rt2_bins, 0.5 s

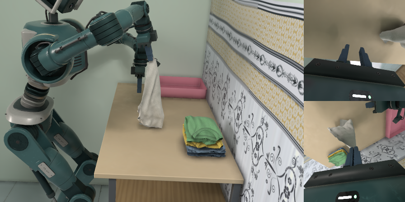R 434 -62 320, 27 21 -94, 22 94 27, 2. L 402 136 104, 0 -13 -99, -5 -99 13, 32. Base. Camera 341 -1385 646, 8 93 -37, 100 -6 6

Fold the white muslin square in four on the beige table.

0 132 135 160 145 124 99 255 128 128 128 128 128 128 181 128 128 128
